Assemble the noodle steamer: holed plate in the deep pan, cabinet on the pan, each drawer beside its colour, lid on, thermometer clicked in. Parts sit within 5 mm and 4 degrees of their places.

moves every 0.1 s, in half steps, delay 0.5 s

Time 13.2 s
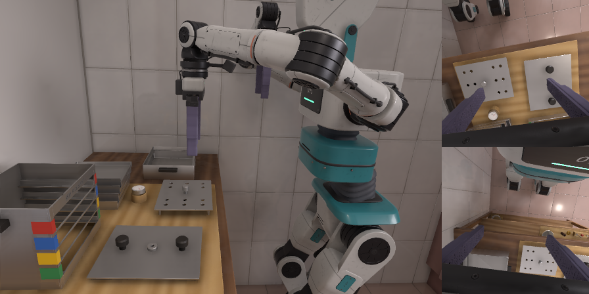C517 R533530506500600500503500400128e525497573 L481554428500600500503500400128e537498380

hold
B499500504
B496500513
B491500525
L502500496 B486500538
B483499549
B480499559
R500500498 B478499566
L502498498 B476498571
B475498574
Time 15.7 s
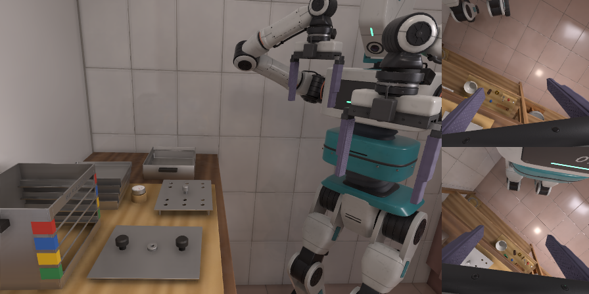C517 R564529468500600500564500423128e517497515 L571554374500600500564500423128e645498370

L500502498 B559504570
R502500498 B559504571
B556504567
B551503560
B542502550
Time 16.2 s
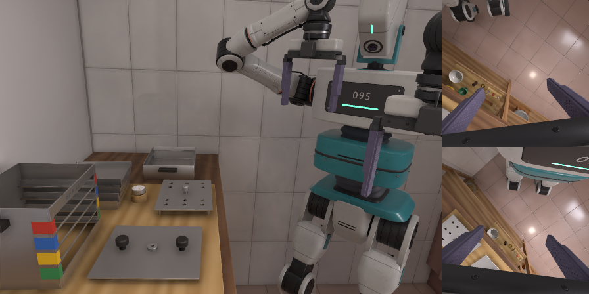C517 R554530438500600500577500436128e499497476 L579554348500600500577500436128e652498358

R500500502 B531501538
B519501523
R500498504 L500496504
L498496504 B500500498
B499500492
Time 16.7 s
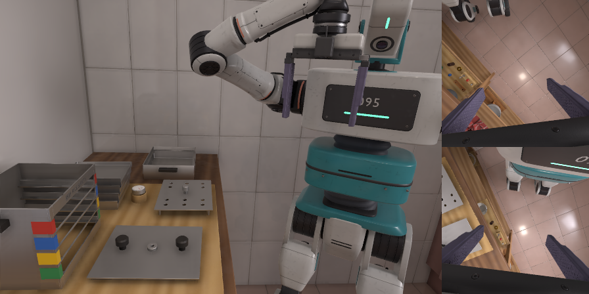C517 R550530398500600500590500457128e488497422 L596555317500600500590500457128e665498345

R498500502 B500500487
B501500482
B501500478
L498500502 B501500473
B501500468
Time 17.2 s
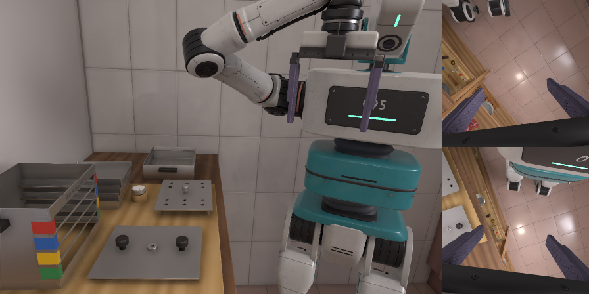C517 R550529393500600500591500459128e487497414 L598554313500600500591500459128e666498343

B501500464
B501500460
L500500500 B501500455
B501500450
L498500500 B501500446
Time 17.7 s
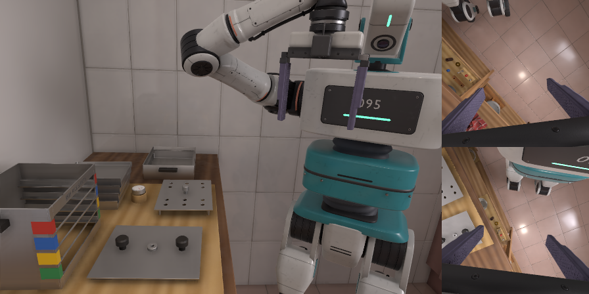C517 R545530398500600500587500451128e484497425 L585554313500600500587500451128e655498337

R500500502 B501500443
B501500439
B501499436
B501499433
B501500430
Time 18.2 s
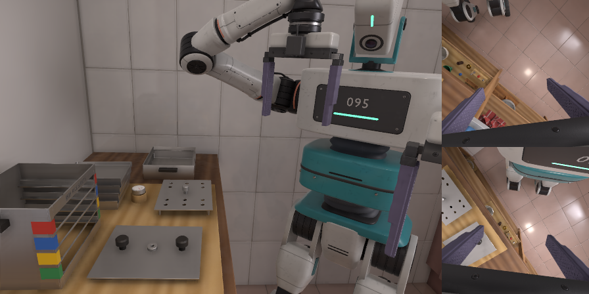C517 R536530408500600500577500436128e481497446 L560555318500600500577500436128e634498328

B502500427
L500500500 B502500424
B501500422
B501500420
B501500419
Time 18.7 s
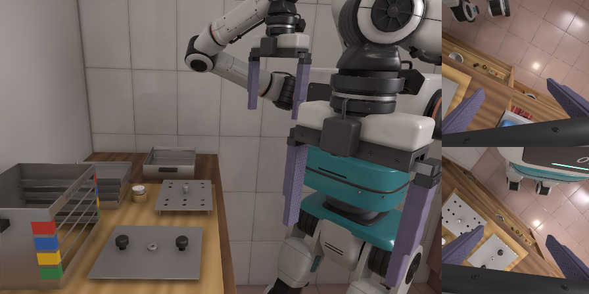C517 R527530425500600500559500419128e483497475 L528555331500600500559500419128e602498323

B502500417
B502500416
B502500415
B501500415
B501500415
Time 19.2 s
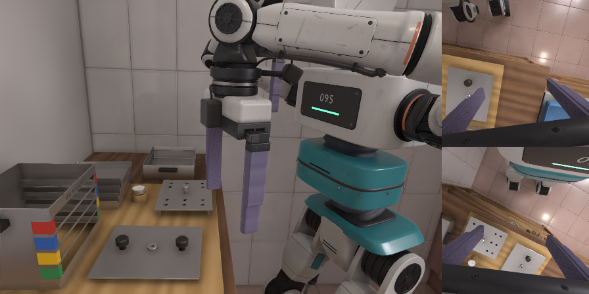C517 R523530447500600500532500405128e495497508 L496554358500600500532500405128e564498328

B501500415
B502500415
B502500415
B502500416
B501500418
